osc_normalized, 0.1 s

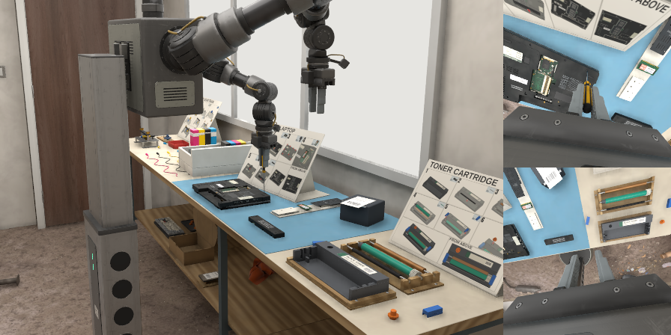R 449 -291 1242, 0 0 -100, -1 -100 0, 30. L 554 201 958, 0 0 -100, 15 -99 0, 14. Base. Camera -498 -1609 1457, 47 85 -24, 88 -48 0

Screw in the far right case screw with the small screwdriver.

[0.000, 0.000, 0.000, 0.000, 0.000, 0.000, 0.46, 0.002, -0.004, 0.000, -0.001, -0.002, 0.332, 1.00, 0.000, 0.000, 0.000]
